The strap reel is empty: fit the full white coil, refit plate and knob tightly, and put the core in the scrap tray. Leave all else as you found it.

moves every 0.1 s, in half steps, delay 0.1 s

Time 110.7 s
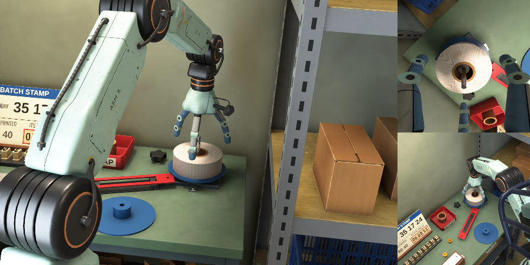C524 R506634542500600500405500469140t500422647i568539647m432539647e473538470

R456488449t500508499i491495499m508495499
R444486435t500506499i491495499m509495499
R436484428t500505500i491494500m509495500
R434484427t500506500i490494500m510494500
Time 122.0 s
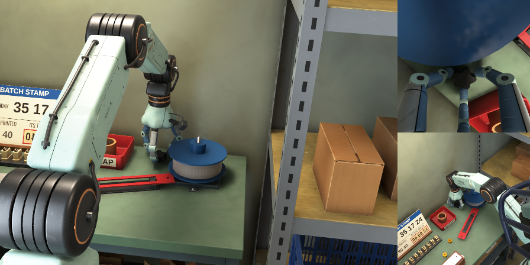C524 R479654562500600500405500469044t500470646i526515647m475514647e462555484

Rt500505499i493496498m508496497
Rt500517493i478487489m523487488
Rt500528485i465480476m535480475
Rt500531483i462478473m537478472
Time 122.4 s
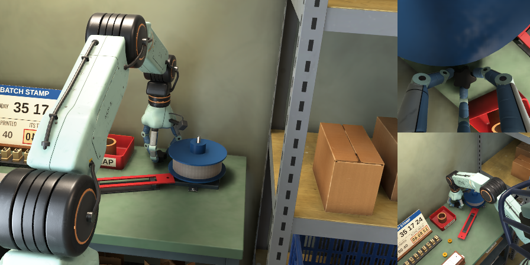C524 R479654562500600500405500469038t500472646i524514646m478513646e462555484

R500498500
R500480500m536479473
R503458499
R507436497500496500500
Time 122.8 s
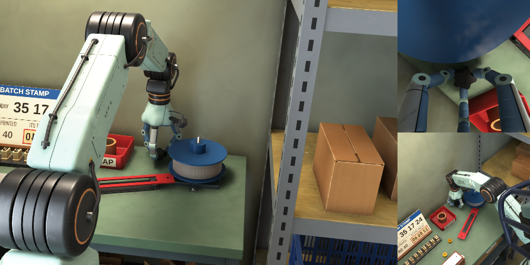C524 R479651562500600500405500469037t500473645i524515646m478513646e462554484

R512420491500490500500
R522414483500480500500
R535418474499468502500
R548426468499464502500
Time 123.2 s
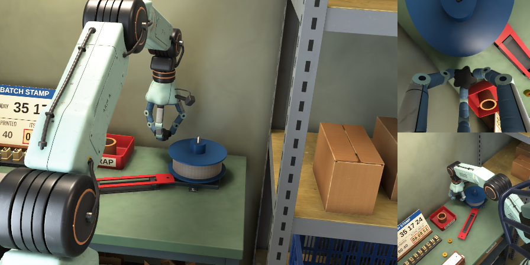C524 R483633559500600501409500458037t500473645i524515646m478513646e463546479

R556438462500464500500
R565448455498462499500
R569458453498462499500
R562476456500468500500
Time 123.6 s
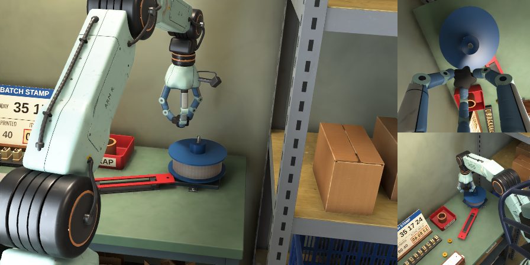C524 R496620550500600500425500434037t500473645i524515646m478513646e467538471

R554492462500472500500
R536510475500478500500
R519524488498484499500
R507520497
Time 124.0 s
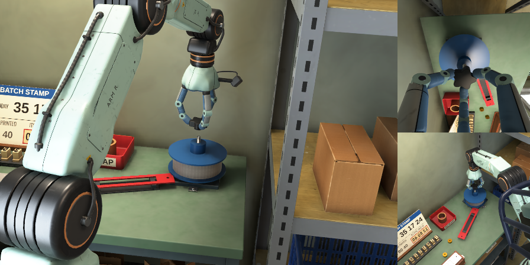C524 R506620543500600500439500421037t500473645i524515646m478513646e471534467

hold
Ri464476473
hold
R500500500
R500506500
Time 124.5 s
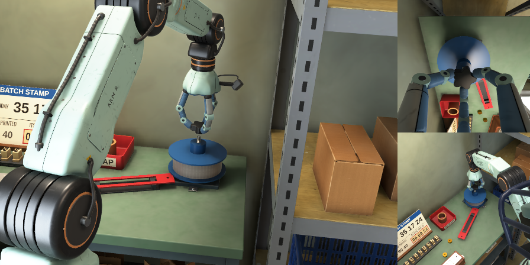C524 R506622543500600500440500420037t500473645i524514646m479513646e472535467

R498510499
R498514499
R500514500
R500514500
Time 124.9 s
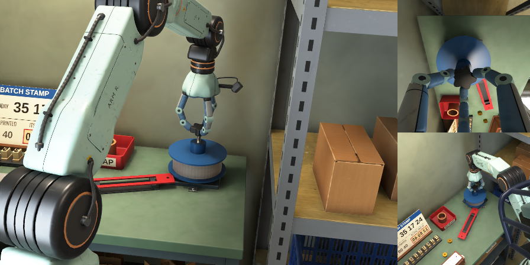C524 R506624543500600500440500420037t500473645i524514646m479513646e472535467

R500512500
hold
R500502500
hold
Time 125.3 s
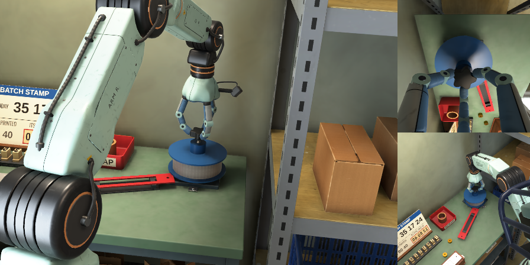C524 R506626543500600500440500420037t500473645i524514646m479513646e472536468

hold
R500504500
R500506500
R500508500
R500508500
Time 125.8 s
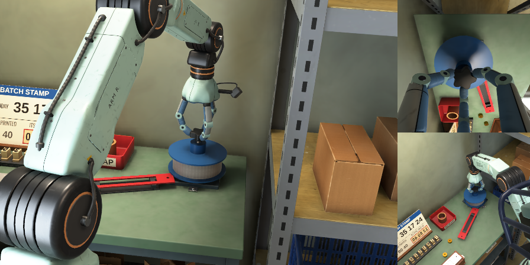C524 R506627543500600500440500420037t500473645i524514646m479513646e472536468

R501506498500502500500
R501506498500514500500
R500506500500552500500
R500506500500588500500
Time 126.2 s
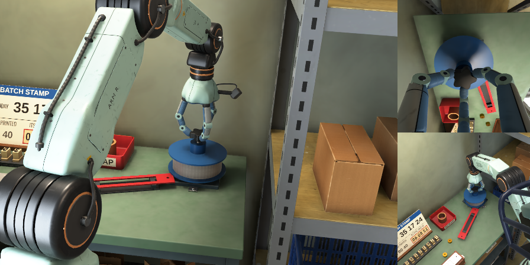C524 R506627543501600500437501422037t500473645i524514646m479513646e472536468

R502506501499606502500
R502506501499612502500
R500506500500614500500
R500506500500612500500
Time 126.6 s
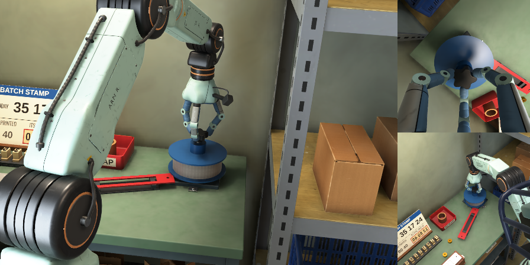C524 R506627543500600500401500484037t500473645i524514646m479513646e472536469

R500506500500612500500
R500506500500610500500
R500506500500610500500
R500506500500612500500
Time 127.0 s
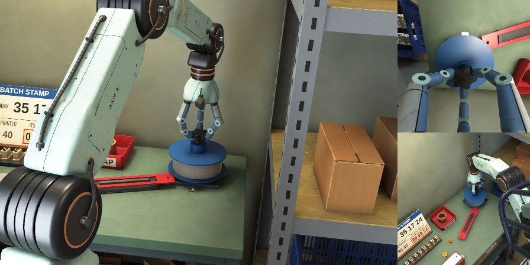C524 R507627543500600500422500563037t500473645i524513646m479513646e472536468

R500506500500612500500
R500506500500612500500
R498506499500612500500
R497506501500612500500
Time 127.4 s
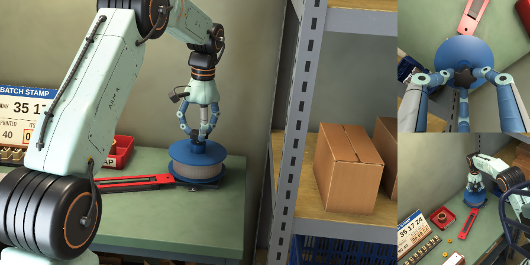C524 R507627543500600500495500600037t500473645i524513646m479513646e472536468

R499506502500612500500
R499506502500612500500
R497506501500612500500
R499506502500612500500
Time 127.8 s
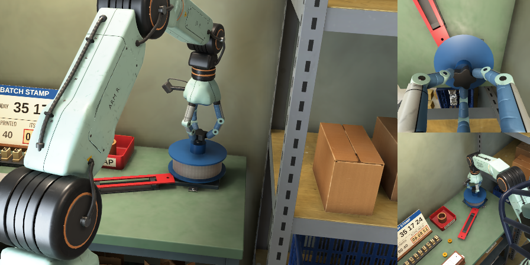C524 R507627543500600500570500571037t500473645i524513645m479512646e472536468

R499506502498610499500
R499506502498612499500
R499506502500612500500
R499506502501612498500
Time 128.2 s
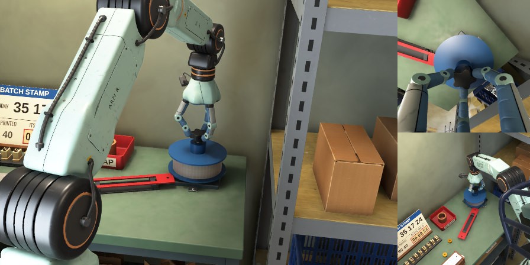C524 R507628543500600500600500495037t500473645i524514645m478512646e472536468

R498506503498612499500
R498506503498612499500
R501506503500612500500
R501506503500612500500
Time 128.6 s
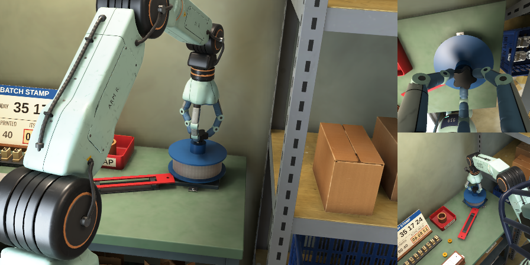C524 R506628543500600500564500423037t500473645i524514645m479513646e472536468

R501506503498610499500
R501506503498604499500
R502506501500566500500
R502506501
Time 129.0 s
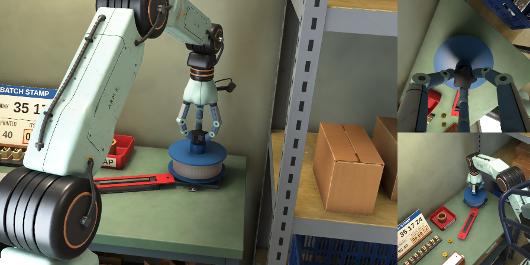C524 R506628543500600500487500401037t500473645i524514645m479513646e472536468

hold
hold
Rt500516494i480487490m520488490
R502506501500498500500t500501500i499500500m501500500
R502506501500494500500t500498500i501501500m498501500
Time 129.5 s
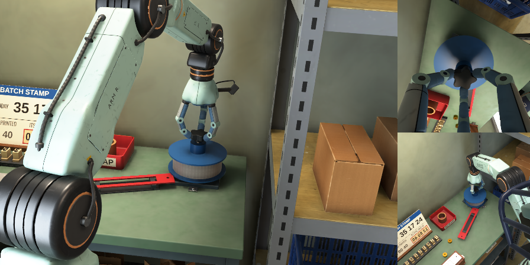C524 R506628543500600501478501403038t500473645i524514646m478513646e472536468

R500506500497486501500t500496500i503501500m497502500
R500506500497450501500t500494500i505502500m493504500
R502504501500410500500t500493501i506502501m492505501
R500500500502392501500t500497501m495503500
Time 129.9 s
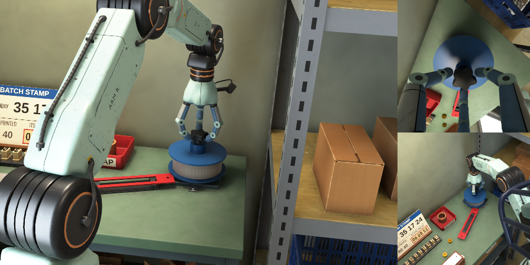C524 R506628543500600500505500400049t500467646i528517646m473516646e472536469

R500498500502390501500t500499501i502501501m498501500
R500500500500390500500
R500500500500390500500
R500500500499392502500
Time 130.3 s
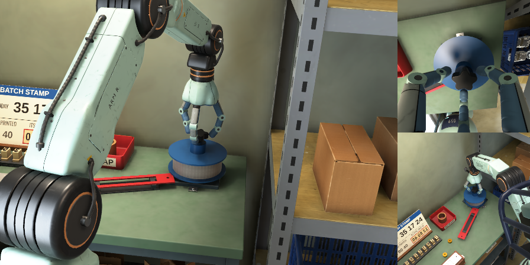C524 R506628543500600500577500437055t500465647i531518647m469518646e472536468

R501500498499390502500
R502500501500390500500
R500498500500388500500
R500498500500390500500
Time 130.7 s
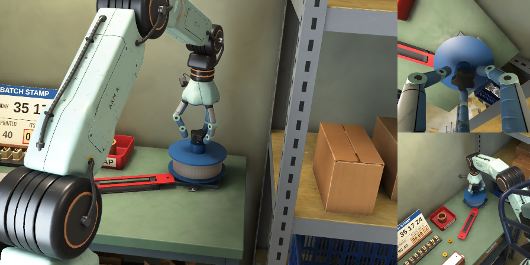C524 R506628543500600500599500515055t500465647i531518647m469518646e472536468

R500500500499392502500
R500500500499390502500
R500500500502388501500
R500500500502392501500
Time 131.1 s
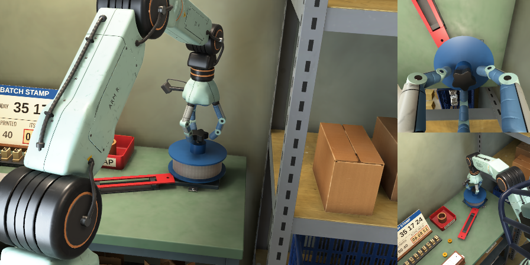C524 R506628543500600500555500584055t500465647i531518647m469518646e472536469

R500498500500392500500
R500498500500390500500
R500500500500390500500
R500500500500390500500
